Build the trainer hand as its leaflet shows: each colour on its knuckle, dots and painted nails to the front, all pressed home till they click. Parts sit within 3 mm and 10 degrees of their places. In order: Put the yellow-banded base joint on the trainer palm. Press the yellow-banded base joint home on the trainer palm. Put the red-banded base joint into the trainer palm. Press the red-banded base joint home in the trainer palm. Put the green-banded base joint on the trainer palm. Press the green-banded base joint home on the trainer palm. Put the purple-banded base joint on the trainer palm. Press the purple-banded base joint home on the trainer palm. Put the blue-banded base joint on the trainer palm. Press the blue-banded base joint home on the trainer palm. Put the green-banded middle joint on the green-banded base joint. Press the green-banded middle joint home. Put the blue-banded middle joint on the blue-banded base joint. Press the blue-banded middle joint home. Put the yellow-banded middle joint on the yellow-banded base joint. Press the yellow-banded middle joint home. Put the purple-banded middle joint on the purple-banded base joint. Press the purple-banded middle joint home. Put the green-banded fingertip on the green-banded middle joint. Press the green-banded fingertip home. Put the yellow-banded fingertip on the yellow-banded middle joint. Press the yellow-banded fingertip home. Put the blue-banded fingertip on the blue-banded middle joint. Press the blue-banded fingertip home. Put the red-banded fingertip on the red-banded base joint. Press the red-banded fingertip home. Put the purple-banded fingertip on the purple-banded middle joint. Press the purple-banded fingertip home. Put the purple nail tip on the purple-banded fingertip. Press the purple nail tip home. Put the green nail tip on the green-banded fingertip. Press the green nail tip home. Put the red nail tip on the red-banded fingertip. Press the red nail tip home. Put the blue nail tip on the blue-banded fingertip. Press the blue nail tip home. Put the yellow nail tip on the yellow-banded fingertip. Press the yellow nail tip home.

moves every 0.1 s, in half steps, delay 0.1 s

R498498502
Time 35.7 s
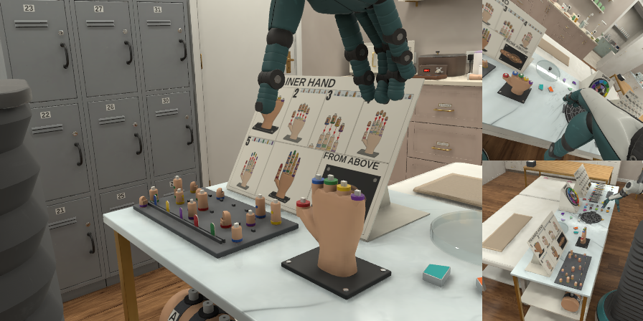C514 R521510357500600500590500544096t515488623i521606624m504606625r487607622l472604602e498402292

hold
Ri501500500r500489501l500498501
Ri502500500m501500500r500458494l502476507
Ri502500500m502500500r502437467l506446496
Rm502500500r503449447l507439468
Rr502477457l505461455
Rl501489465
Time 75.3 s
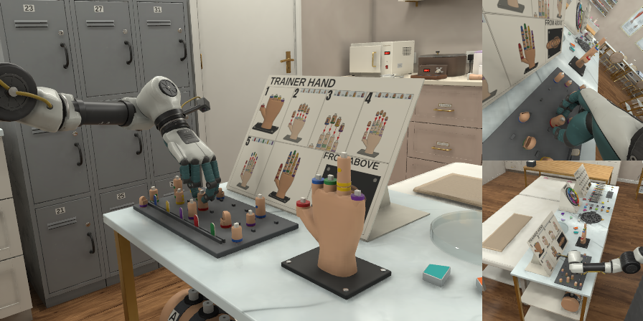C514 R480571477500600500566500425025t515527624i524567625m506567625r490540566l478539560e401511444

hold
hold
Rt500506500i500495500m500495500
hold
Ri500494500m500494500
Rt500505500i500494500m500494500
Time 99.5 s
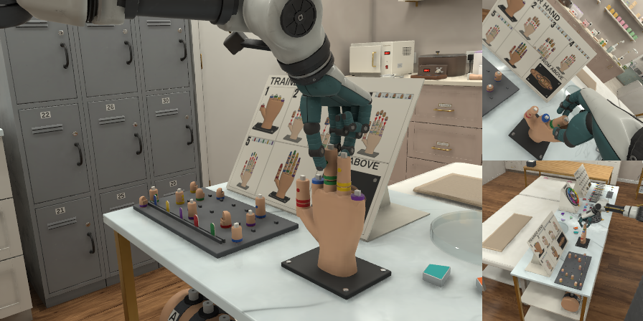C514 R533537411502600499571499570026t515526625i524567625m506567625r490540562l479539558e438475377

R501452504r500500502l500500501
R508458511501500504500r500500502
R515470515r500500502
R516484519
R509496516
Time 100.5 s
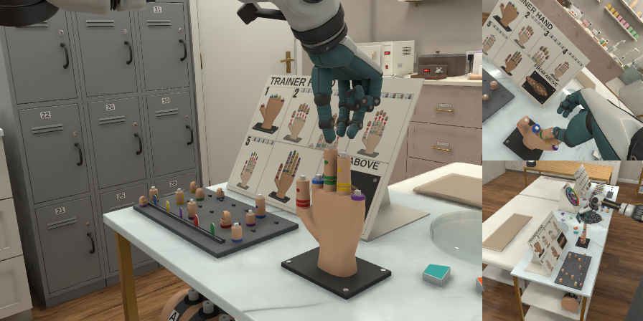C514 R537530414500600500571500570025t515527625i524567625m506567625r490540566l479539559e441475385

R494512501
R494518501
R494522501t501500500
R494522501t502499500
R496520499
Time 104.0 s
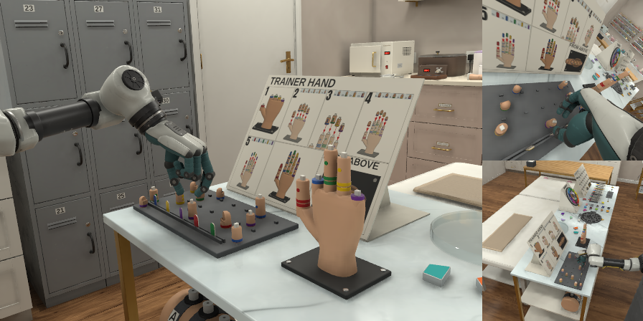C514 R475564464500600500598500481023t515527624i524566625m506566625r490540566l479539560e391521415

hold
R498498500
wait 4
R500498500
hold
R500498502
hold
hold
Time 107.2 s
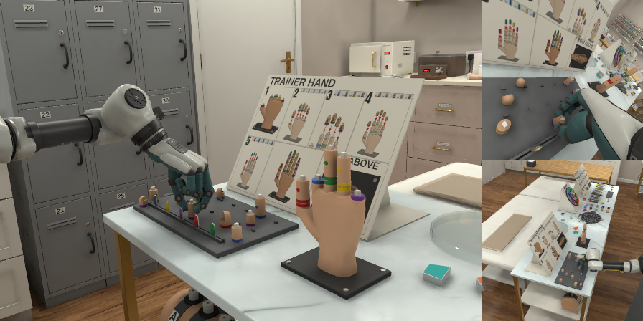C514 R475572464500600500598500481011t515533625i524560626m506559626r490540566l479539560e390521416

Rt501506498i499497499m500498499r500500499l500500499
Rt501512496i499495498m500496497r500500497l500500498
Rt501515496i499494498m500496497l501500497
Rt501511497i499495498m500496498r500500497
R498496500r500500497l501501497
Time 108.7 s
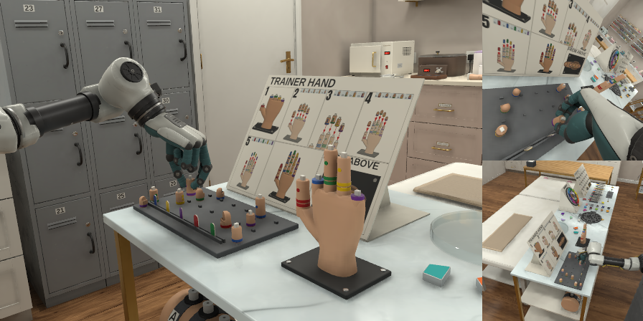C514 R476559464501600500598499481009t515535624i524559625m506558625r490541557l478541551e391521415

hold
R498496500
Ri498493497r499501500
Rt501514495 B501499495
B505495482
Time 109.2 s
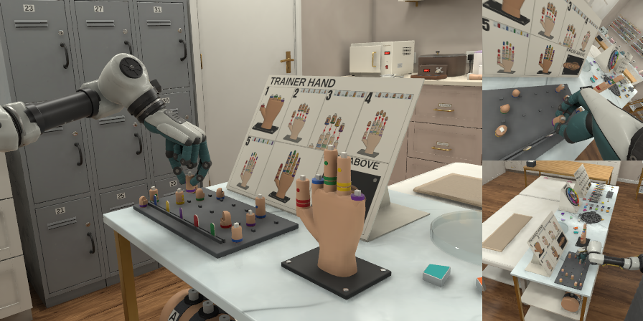C514 R475558464500600500598500481009t515535624i524559625m506558625r490543556l478542551e392521415

B511491464
B515487448
B517484439
B518483439
B516486446
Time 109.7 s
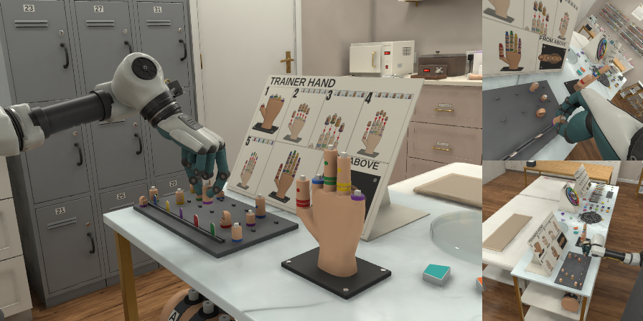C514 R487558442500600500594500466008t515535624i524559625m506559625r490543556l478542551e395521408

B512490459
B506494478
hold
hold
hold
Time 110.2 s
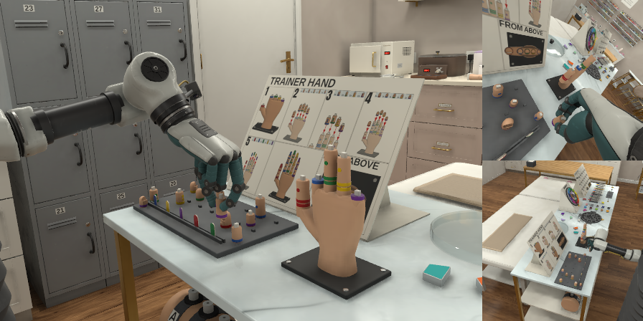C514 R491558428500600500590500457008t515535624i524559625m506559625r490543556l478542551e398521402

hold
hold
R511482496500496500500
R522462487500490500500
R538444478500480500500t501513496i499492498
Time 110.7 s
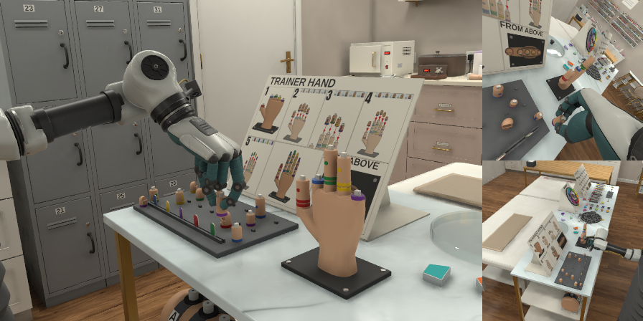C514 R493557428500600500591500458008t515535624i524559625m506559625r490543556l478542551e398521402

R549436470500472500500
R560430465502468500500
R568426462502464500500
R572424461502462500500
R573424459502462500500
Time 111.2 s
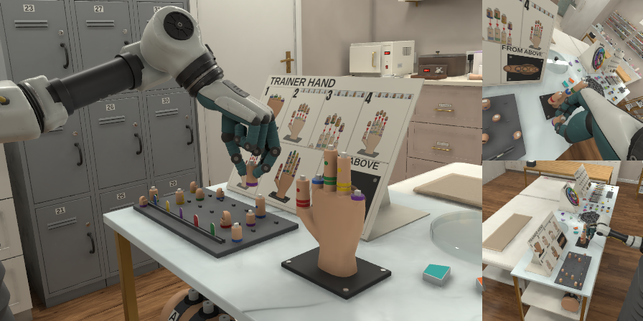C514 R507541420500600501598500482008t515535624i524559626m506558625r490543556l478542551e412514387

R573428459502462500500
R577428458502462500500
R577436456502464500500
R580444453502464500500
R580476453502464500500
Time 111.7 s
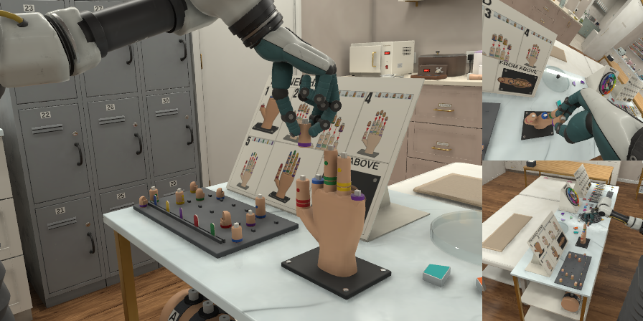C514 R526525409499600502599500514008t515535624i524559626m506558625r490543556l478542551e429497372

R579506456502464500500
R557538468502468498500
R531554483502472498500
R509554496500484498500
R500538500500492498500
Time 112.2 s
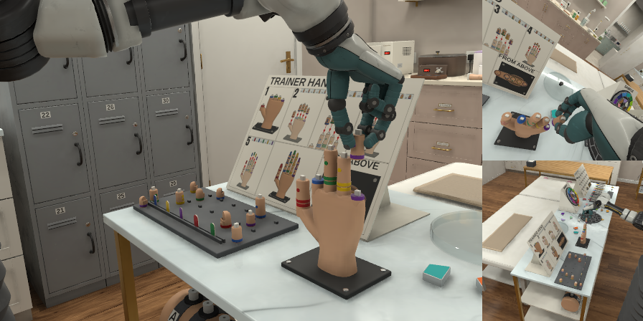C514 R540531401498600503591500541008t515535624i524559626m506558625r490543556l478542551e439488377

R496520501
R494508501500500500500
R496502501
hold
hold
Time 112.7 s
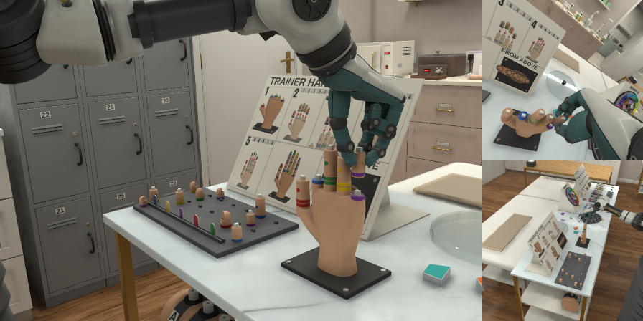C514 R540536401498600503591500542008t515535624i524559626m506558625r490543556l478542551e440489380

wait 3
R494494501
hold
R494494499
Rt501513496i498492497
hold
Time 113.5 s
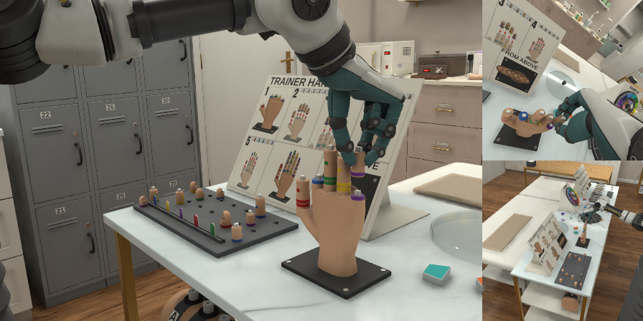C514 R540535401499600503591500542008t515535624i524559626m506558625r490543556l478542551e439489379

hold
hold
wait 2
R496502501500502498500
R496508501
R496512501500504498500
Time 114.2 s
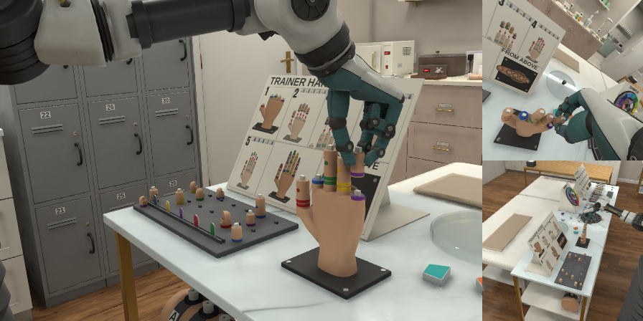C514 R540536401499600503591500541008t515535624i524558625m506558625r490543556l478542551e439490379

R496510499500504498500
R496510499
R496508501
R496508501500500498500
R498506500
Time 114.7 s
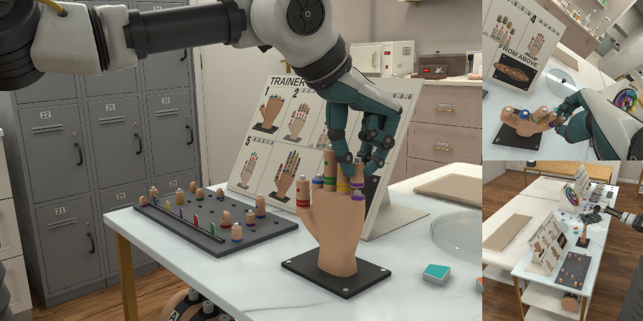C514 R540539401500600503592499539008t515535624i524558625m506558625r490543556l478542551e438491380

R498504500
R498502500
R496502501
R496502501
hold
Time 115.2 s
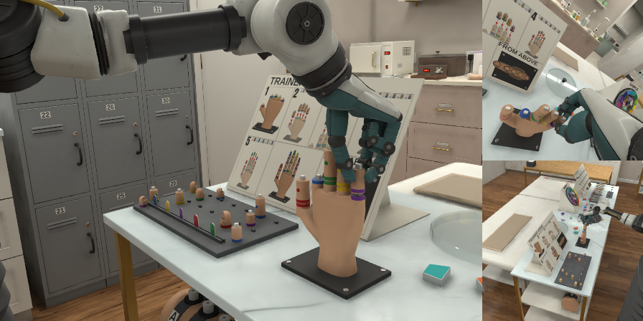C514 R540541400501600503592498539008t515535624i524558625m506558625r490543556l478542551e438492380

R496498501
hold
hold
Rt501507498i499496499m500497499
Rt499500500i500499500m500499500
Rt500498500i500502500m500502500
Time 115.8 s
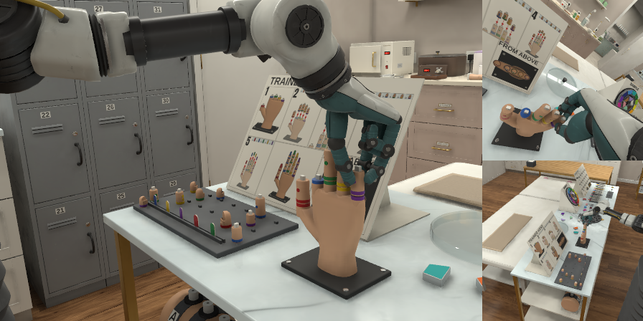C514 R540542401501600503592498539009t515535624i524559626m506559625r490543556l478542551e438492380

Rt500496500i500504500m500504500
Rt500494500i500507500m500507500r500499502l500499501
Rm500507500r500498506l501497503
Rt501497500m500503500r500499504l501498505
Ri499501500r501497504
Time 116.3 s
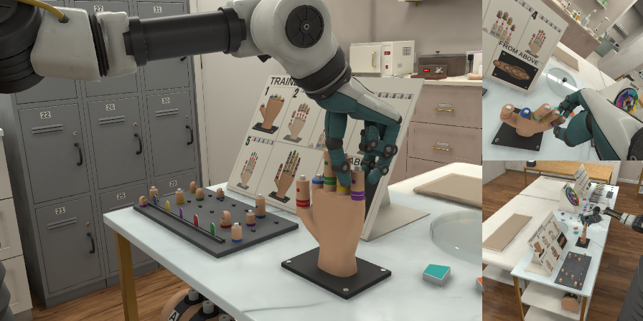C514 R540542400501600503592498539023t514528625i524566626m506566625r490542560l478539553e438492380

R496490501r500498504l500500502
R496480501m501500500r500499505l500500502
R496468501
R498460502498500500500l500500502
R505460503
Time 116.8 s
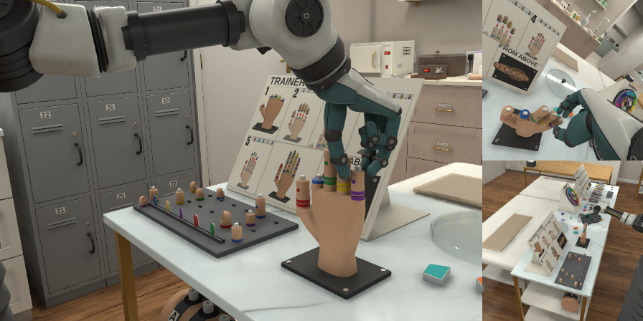C514 R540539401501600503592498539023t515528624i523566626m507566625r490540566l478539557e438491379

R514468509496500501500l501500502
R521480512
R521490514496500501500
R514498509
R503502505
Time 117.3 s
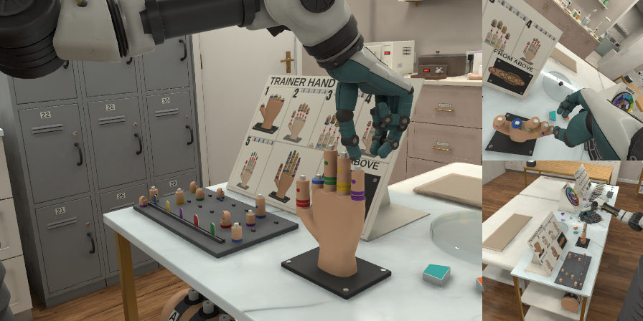C514 R544534402500600500592500539023t515528624i523566626m507566625r490540566l479539559e442489385

R498504502
R496504501
R496508501
R496510501
R496514501
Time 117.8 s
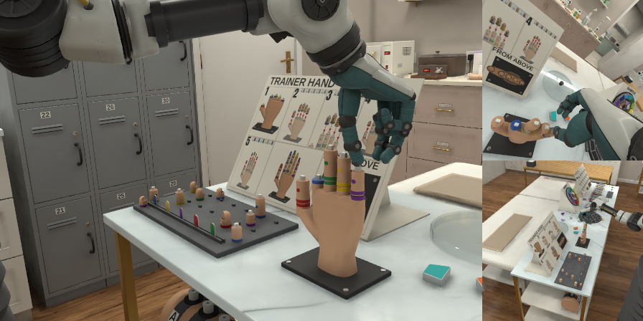C514 R545536403500600500592500539023t515528624i523566626m507566625r490540566l479539559e443488387

R496518499
R494520499
R494520499
R496520499
hold
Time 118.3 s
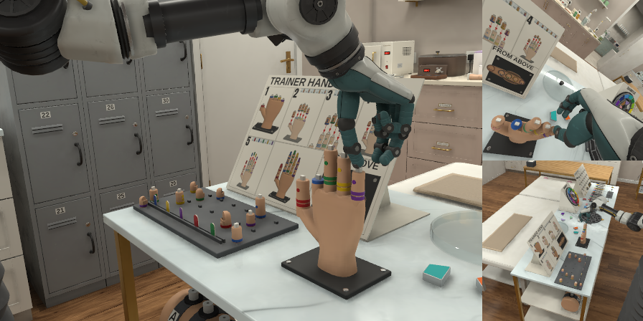C514 R545537403501600500592500539022t515529624i523566626m507566625r490540566l479539559e443488388

hold
Rt499498501
hold
Rt499496502m500501500
R494520499
R489520498
Rt499495501
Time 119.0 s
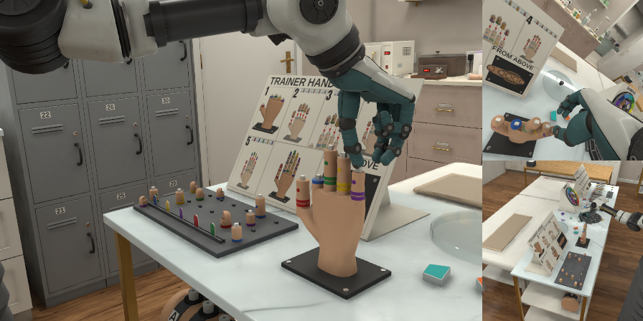C514 R545536402500600500592500539022t516529624i523566626m507567625r490540566l479539559e444488388

R494520499
R498512500t498493501
R498504502
R498492502t498493501
R496476503t498493501
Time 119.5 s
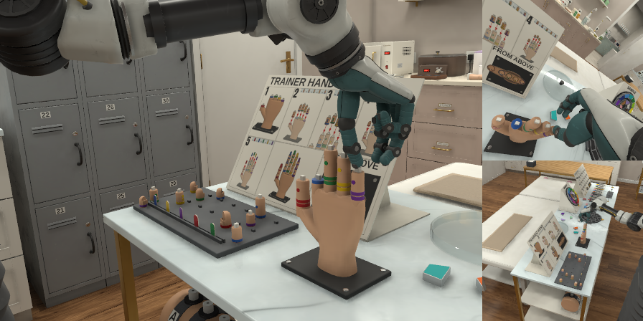C514 R545536403500600500592500539024t515528624i523566626m507567625r490540566l479539559e443488387

R493452504500498498500
R486430513500494498500t500501500
R471424540500488498500t501504499
R457436568500482500500
R443474589500478502500t501503499
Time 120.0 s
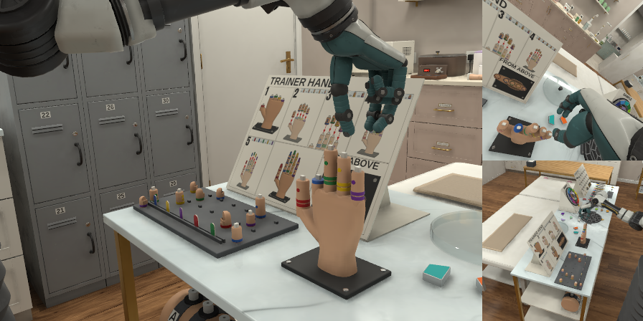C514 R542524407501600499590499544027t514525625i523566626m507567625r490540566l479539559e442488383

R440514596500478502500
R438546598500478502500
R441558593502478500500
R444566589502478500500
R446570586500478500500
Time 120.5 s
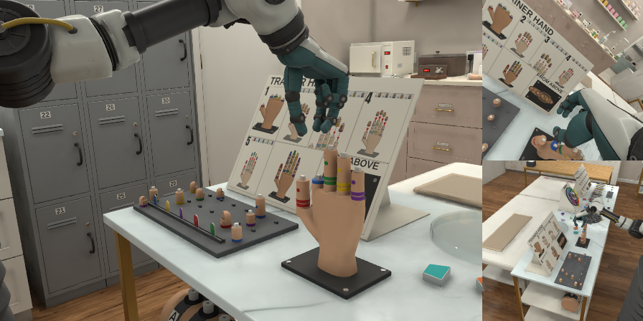C514 R528531430501600500580500560025t515527624i523566626m507567625r490540566l479539559e436497388

R448572586500478500500
R448574584500478500500
R447576582500478500500
R449576580500478500500
R455568570500480500500
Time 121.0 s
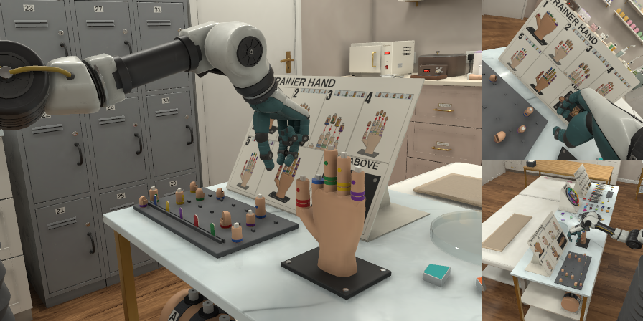C514 R516550450500600500567500574025t515527624i523566626m507567625r490540566l479539559e427507402

R464556556500486500500
R475542540502490500500
R483530526
R490516512
R493506506
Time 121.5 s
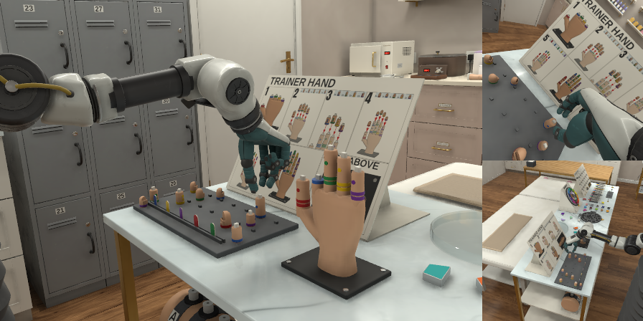C514 R509562461500600500560500580025t515527624i523566626m507567625r490540566l479539559e423510411

hold
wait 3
R500498500
hold
hold
hold
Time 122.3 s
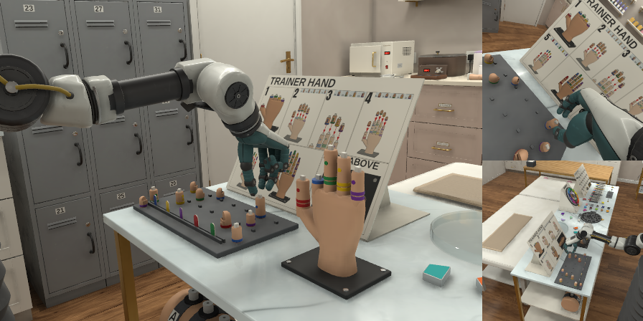C514 R509563462500600500560500580025t515527624i523566626m507567625r490540566l479539559e422510412

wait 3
R496504499
R496514499498498498500
R496524499
R498528500
R498526500
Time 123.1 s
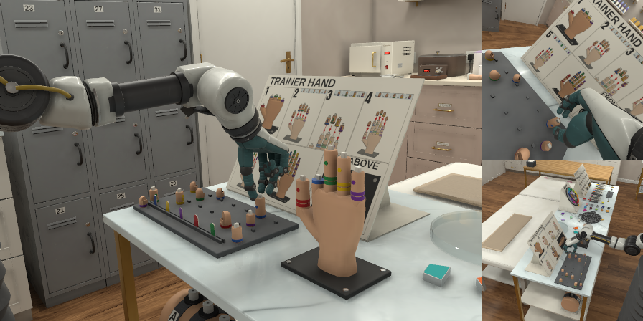C514 R509566461500600499560500580025t515527624i523566626m507567625r490540566l479539559e422510413

R496522501
R496514501
R496508501
hold
hold
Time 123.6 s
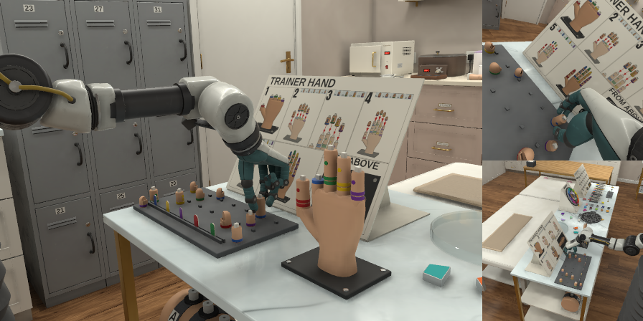C514 R509572461501600499559500580025t515527624i523566626m507567625r490540566l479539559e422510414

hold
Rt500504500i500494500m500495500
hold
Ri500494500m500495500
Rt500503500i500493499m500495500
Rt500503500i500493499m500495500
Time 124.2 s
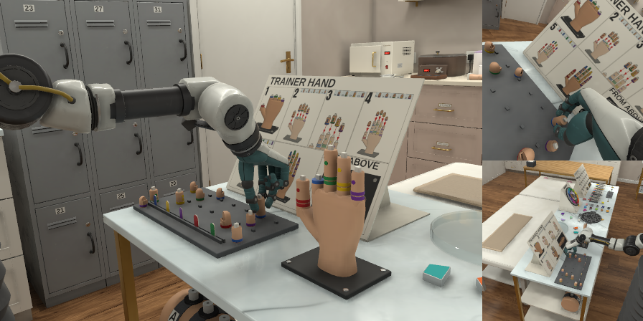C514 R509572461501600499560500580016t515530624i524561626m507562625r490540566l479539559e422510414

Rt500499500i500499499m500495500
Rt500503499i499498499m500499499
Rt501509497i499496498m499497498r500500498l500500499
Rt501512497i499495499r500500497l500500497
Rm499496498l501500497
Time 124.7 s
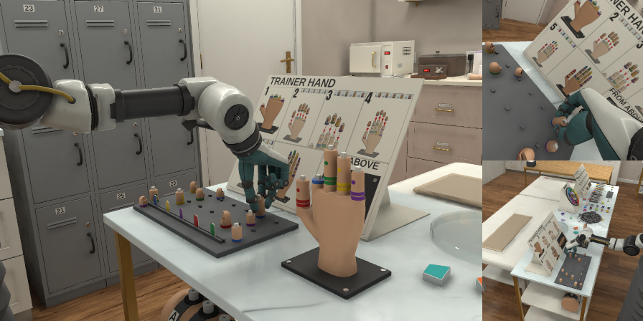C514 R509572461501600499559500580013t515530624i524558625m507559625r490540566l479539559e422510414

Ri499494498m500496498r500500497
Rt501508498r500500497l501501498
R498492500l500500498
R498486500r500500497l500500498
R498476498l500500498
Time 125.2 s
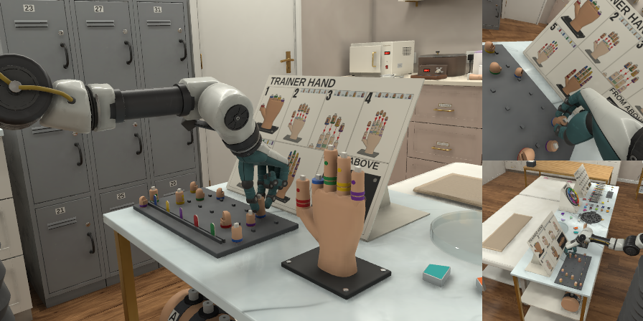C514 R509572461501600499559500580012t515532624i524558625m506559625r490540561l479540555e422510414

R498466498r500501497l500501498
R498458500
R498454502
R496462501t500509498r500501498l500501498
R498478500
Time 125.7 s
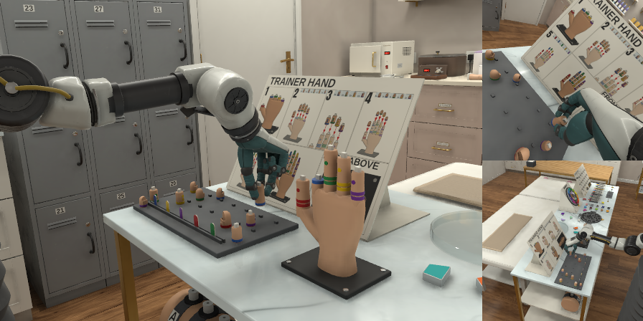C514 R509564461501600500560500580012t515532624i524558625m506559625r490541558l479540553e422510412

hold
R498494500r499501499l500501500
hold
hold
R504480487
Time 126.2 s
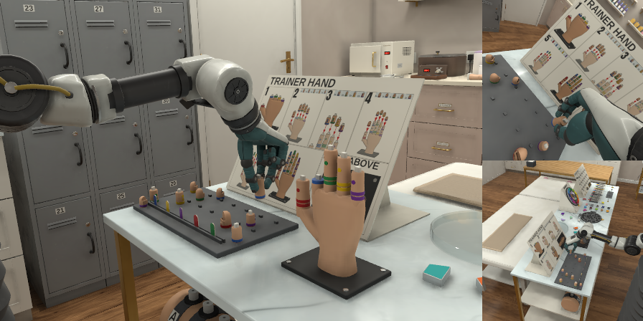C514 R509562461501600499560500580012t514531624i524557625m506559625r490542556l478542551e422510412

R509460474498500500500
R519442453
R525434440496502501500
R530428427494502501500t502510497r500501500
R533422422494502501500
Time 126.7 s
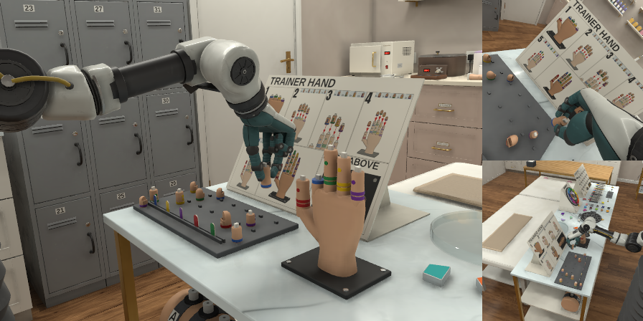C514 R513553453500600498560501580012t514531624i524557625m506559625r489542556l478542551e425509405

R536422417495502503500
R538424415496504503500
R539432410494504501500
R539442409
R534462416494502501500
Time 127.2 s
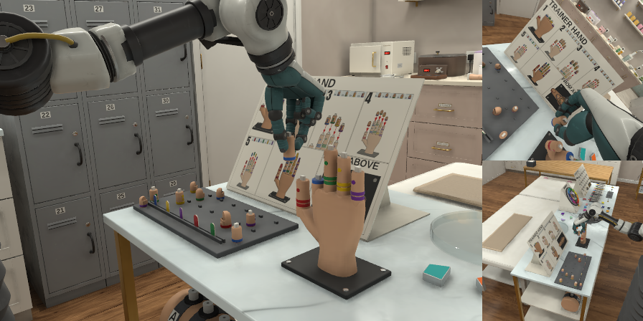C514 R522536433499600493562506578011t515532624i524558625m506559625r490543556l478542551e435499391

R530480427
R520500449
R512508467
R505508485
R501504494
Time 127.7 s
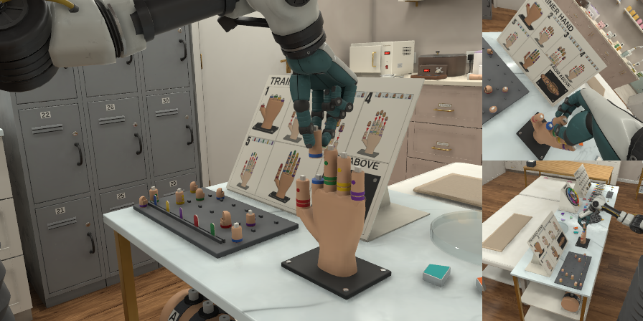C514 R529532416498600491562508578011t515532624i524558625m506559625r490543556l478542551e439492384

hold
hold
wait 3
R495496503
hold
hold
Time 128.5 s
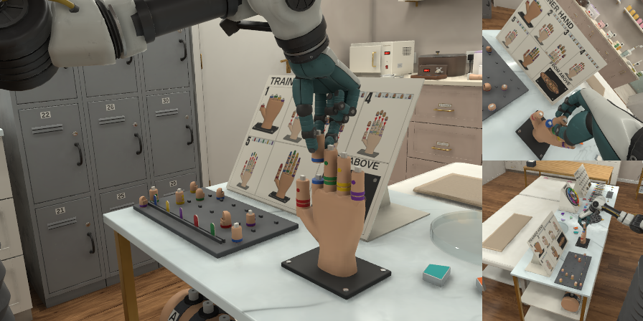C514 R529533416498600491563508578011t515532624i524558625m506559625r490543556l478542551e439492384

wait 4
R498500498
R498506498
R498510498
R498510498
R496510499
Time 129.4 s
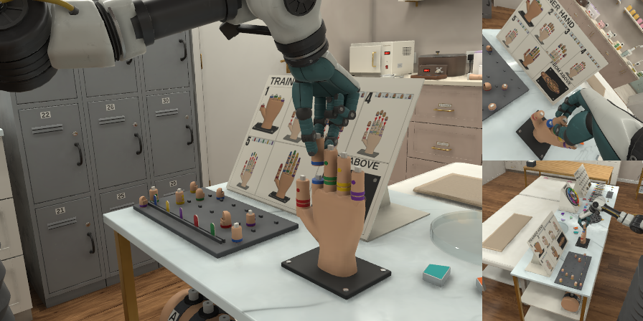C514 R529535416498600491562508578011t515532624i524558625m506559625r490543556l478542551e439492384

R496510501
R496508501
R498504500
R498502500
R496504501
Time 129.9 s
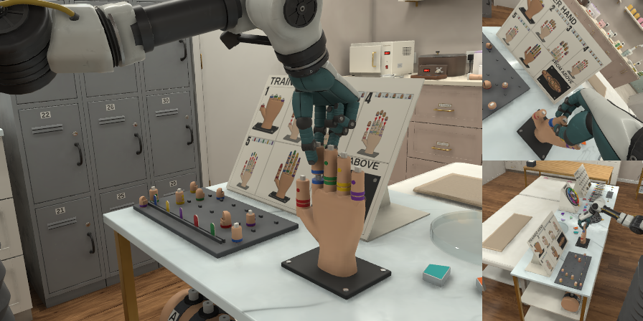C514 R529538415498600491563508578011t515532624i524558625m506559625r490543556l478542551e439493385

R496504501
R496504499
hold
hold
hold
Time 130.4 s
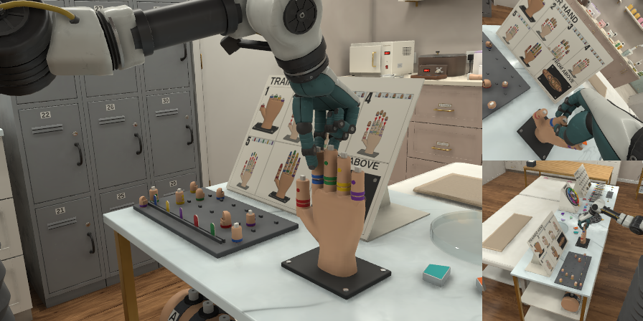C514 R529540415498600491563508578011t515532624i524558625m506559625r490543556l478542551e438493385

Rt500507498i499496499m500497499
Rt500502500i500499500m500499500
Rt500499500i500501500m500501500
Rt500497500i500503500m500503500
Rt500495500i500505500m500505500
Rt500495500i500508500m500507500r500499502l501498503
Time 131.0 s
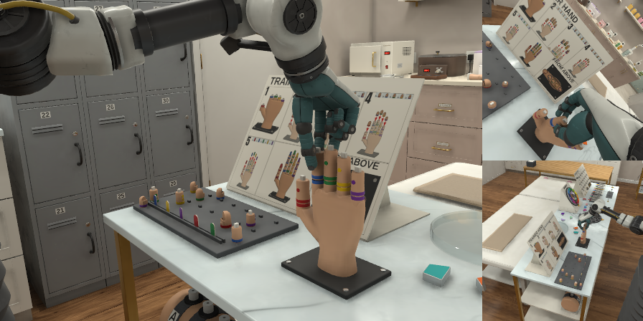C514 R529540415498600491563508578016t515529624i524560626m506561625r490543556l478542551e438493385

Rt500498500m500505500r500498506l500499503
Ri500503500m500502500r500499504l500499504
R498494502l500499502
R498484500r500500502l501498504
R496472501502500500500l501499504
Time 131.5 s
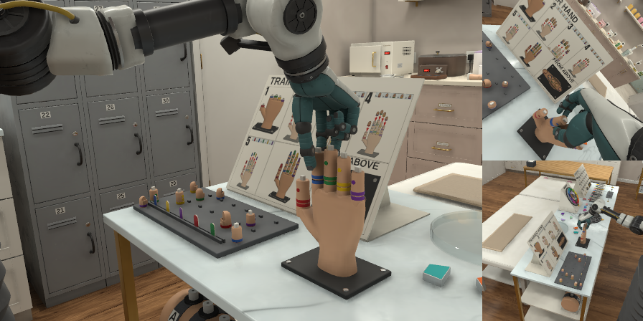C514 R529540415498600491563508578025t515526624i524567626m506567625r490541561l478540555e438493385

R496458501504500499500r500500502
R496456501508500498500r500500502
R504460507510500498500r500500502
R509468514510500498500
R514480520508500498500r500500501
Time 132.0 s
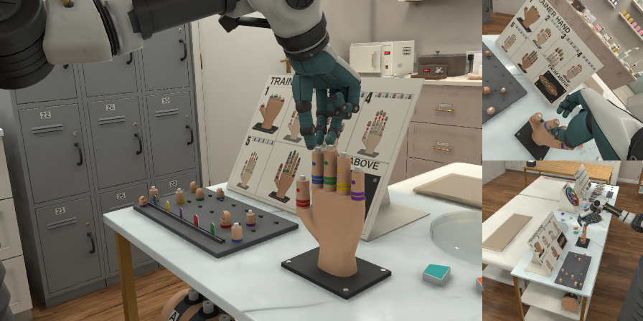C514 R530531416499600496563504578025t515527624i524567626m506567625r490541564l479539559e439491381

R512492518506500499500r500499501
R506502511
R501504506
R498506500
R496506499
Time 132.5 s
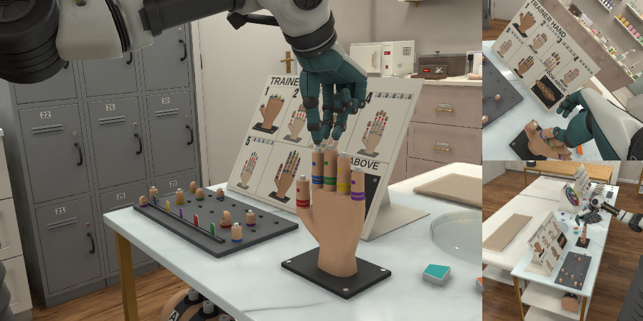C514 R533531419500600500563501578025t515527624i524567626m506567625r490540566l479539559e441490385

R496508499
R496512501
R496514501
R496520501
R496520499
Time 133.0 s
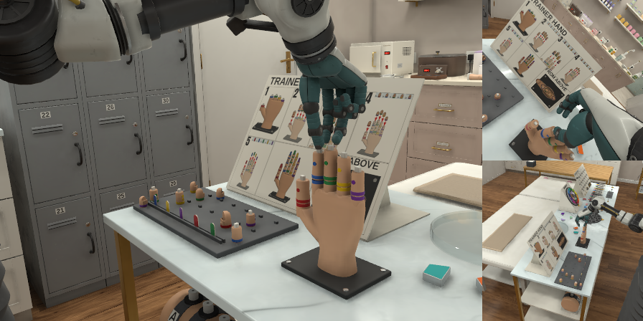C514 R533533419500600499563500578024t514528624i524567626m506567625r490540566l479539559e441490386

R498518498t502498501
hold
hold
Rt501497502
hold
hold
